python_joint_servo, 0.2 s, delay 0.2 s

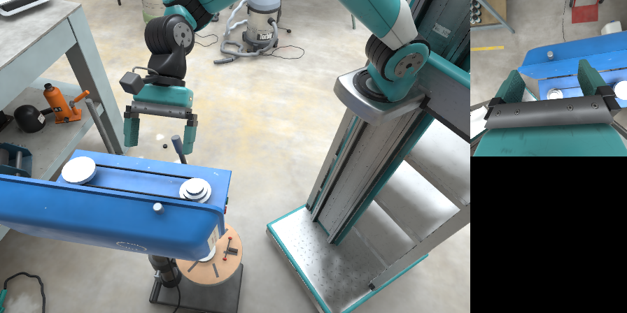R joints 20 42 83 -49 27 143, 815 -114 1244, 44 56 -71, 79 -62 0, 94. Torso joints 872. Camera 888 263 1669, -33 -53 -78, -87 49 3
arm.servo_j([0.342, 0.726, 1.450, -0.851, 0.472, 2.489])
arm.gripper.move(0.094)
torso.move(0.872)

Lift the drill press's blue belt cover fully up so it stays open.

finish()
